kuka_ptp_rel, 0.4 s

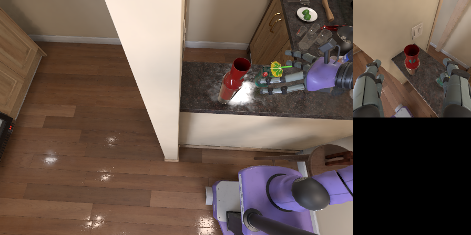R joints -114 -49 -37 107 129 -66 -62, 400 205 312, 50 59 -63, 76 -65 -1, 126, tips 19 -74 147, 18 74 147, -18 74 147, -18 -74 147. Torso joints 567. Camera 54 495 765, 37 2 -93, 5 -100 0

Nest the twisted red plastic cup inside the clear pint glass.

END
